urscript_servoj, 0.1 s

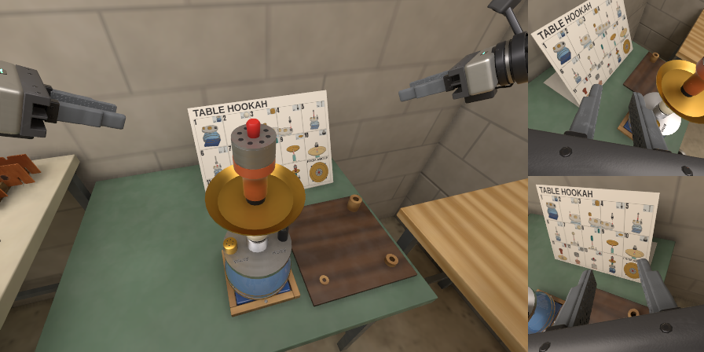R joints 83 68 -71 89 -67 53 -31, 571 -289 369, 58 58 -57, 71 -70 0, 46. L joints 32 42 9 125 -98 94 -7, 433 222 392, 55 -63 -55, -75 -66 0, 31. Torso joints 412. Base. Head 0 43. Camera 123 0 561, 73 0 -68, 0 -100 0
servoj([1.4511, 1.1820, -1.2399, 1.5541, -1.1753, 0.9208, -0.5367]) # right
rq_move(148) # right
servoj([0.5626, 0.7258, 0.1592, 2.1793, -1.7019, 1.6411, -0.1228]) # left
rq_move(183) # left
set_torso([0.412])
set_base([0.000, 0.000, 0.0000])
set_head([-0.0013, 0.7520])

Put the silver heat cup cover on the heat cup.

servoj([0.4506, 0.7685, 0.2800, 2.1465, -1.6740, 1.6448, -0.2123]) # left
set_head([-0.0032, 0.7513])
